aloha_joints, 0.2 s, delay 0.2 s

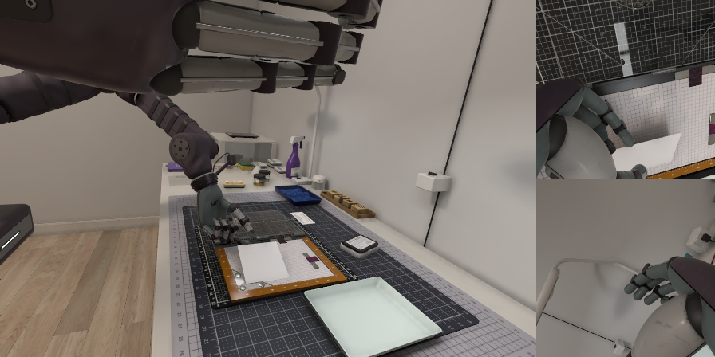R joints 13 -13 -19 127 115 44 -49, 536 -314 437, 73 67 14, 69 -72 -10, 114, tips 15 -24 137, 21 109 141, 4 109 141, -13 110 136, -28 111 118. L joints 31 52 41 99 123 -25 -25, 650 10 74, 49 -80 -34, 7 -35 93, 10, tips 15 -23 139, 15 -61 140, 7 -35 80, -9 -32 70, -22 -32 63. Torso joints 452. Camera 485 -503 366, 36 89 -27, 93 -35 8
[0.538, 0.912, 0.709, 1.730, 2.146, -0.445, -0.441, 0.09, 0.015, -0.023, 0.139, 0.015, -0.061, 0.140, 0.007, -0.035, 0.080, -0.009, -0.032, 0.070, -0.022, -0.032, 0.063, 0.232, -0.231, -0.334, 2.225, 2.015, 0.760, -0.854, 1.00, 0.015, -0.024, 0.137, 0.021, 0.109, 0.141, 0.004, 0.109, 0.141, -0.013, 0.110, 0.136, -0.028, 0.111, 0.118, 0.452]

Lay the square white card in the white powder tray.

[0.481, 0.873, 0.710, 1.731, 2.149, -0.470, -0.388, 0.09, 0.015, -0.023, 0.139, 0.014, -0.062, 0.140, 0.007, -0.035, 0.080, -0.009, -0.032, 0.070, -0.022, -0.032, 0.063, 0.232, -0.231, -0.333, 2.225, 2.016, 0.759, -0.854, 1.00, 0.015, -0.024, 0.137, 0.021, 0.109, 0.141, 0.004, 0.109, 0.141, -0.013, 0.110, 0.136, -0.028, 0.111, 0.118, 0.452]
